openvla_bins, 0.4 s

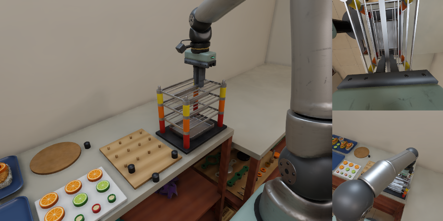R 126 -104 749, 5 88 47, -65 -33 69, 11. Base. Camera 471, -5 -88 -47

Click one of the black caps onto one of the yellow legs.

128 126 127 128 128 127 59 128 128 128
